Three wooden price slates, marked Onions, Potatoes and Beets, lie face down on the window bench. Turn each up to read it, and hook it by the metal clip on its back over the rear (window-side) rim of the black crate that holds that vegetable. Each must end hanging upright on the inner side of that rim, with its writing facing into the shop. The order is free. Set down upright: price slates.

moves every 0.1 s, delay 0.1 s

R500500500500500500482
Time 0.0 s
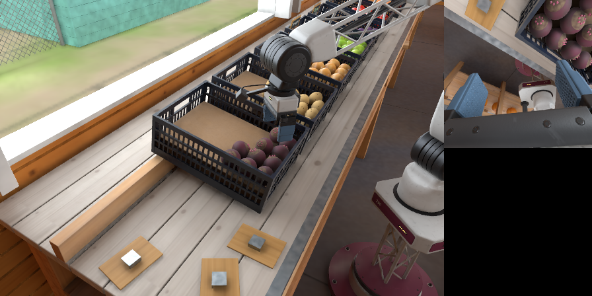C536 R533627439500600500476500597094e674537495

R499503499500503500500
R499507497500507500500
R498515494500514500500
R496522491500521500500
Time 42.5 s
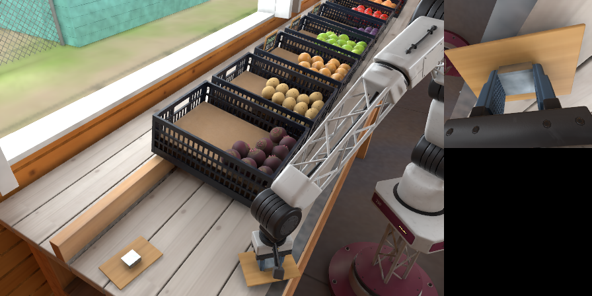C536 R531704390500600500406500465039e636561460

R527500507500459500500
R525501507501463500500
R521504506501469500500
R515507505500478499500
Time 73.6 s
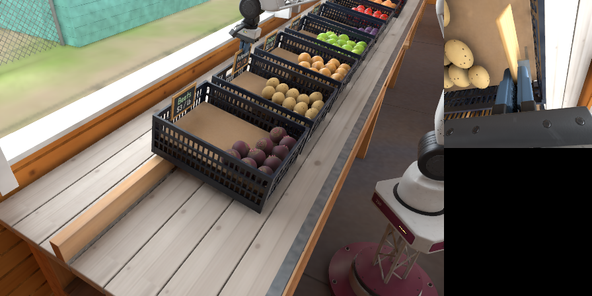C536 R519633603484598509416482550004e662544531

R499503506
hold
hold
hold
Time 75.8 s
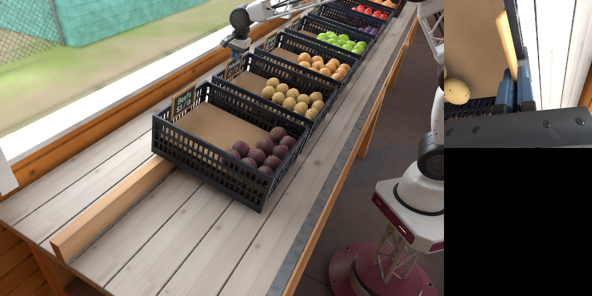C536 R510645610484598510416481550004e651549538

hold
hold
hold
R500498500
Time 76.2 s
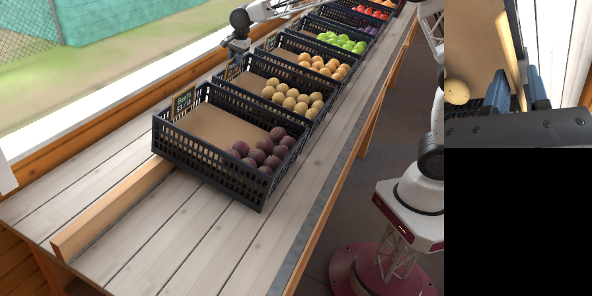C536 R510645610484598510416481550026e651549538

R501494500
R502487499
R504481498
R507474495500500500540
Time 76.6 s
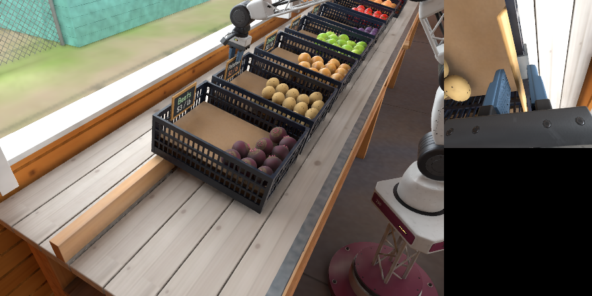C536 R510641610484598510416481550026e652548537

R511468493500500500540
R516463490500500500540
R520463488500500500540
R521467487500500500540
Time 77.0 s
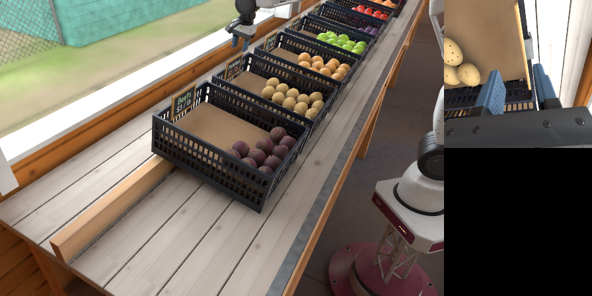C536 R516628607484598510416481550048e659545533

R520472488500500500539
R517479491
R512485494
R506492496
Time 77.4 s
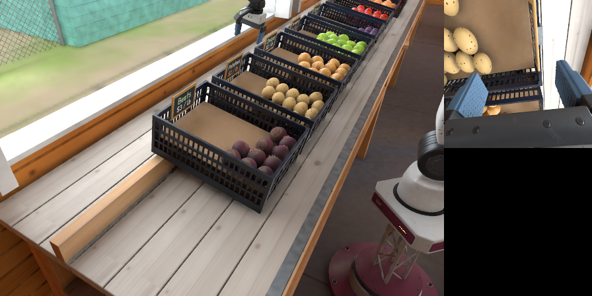C536 R524616602484598510416481550094e670540528

R503496498
hold
hold
hold
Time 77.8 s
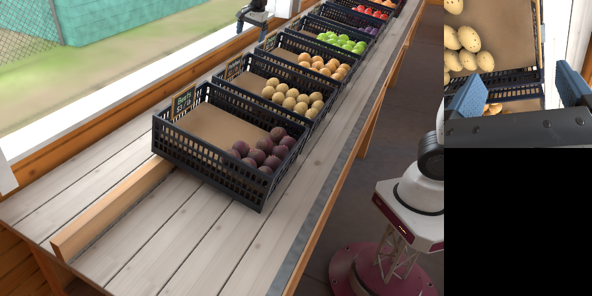C536 R525615601484598510416481550094e671540527

hold
hold
hold
hold
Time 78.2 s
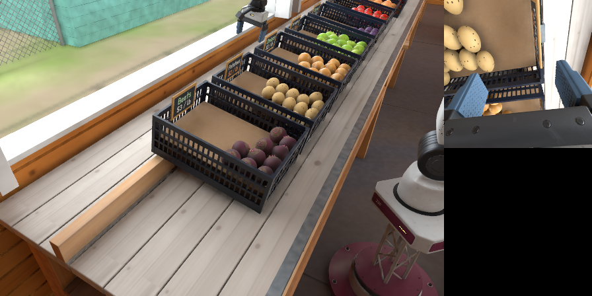C536 R525615601484598510416481550094e671540527

hold
hold
hold
hold
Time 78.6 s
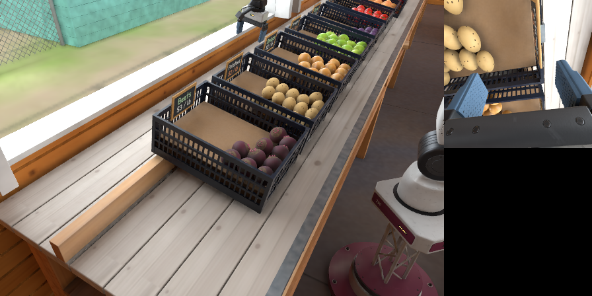C536 R525615601484598510416481550094e671540527

done
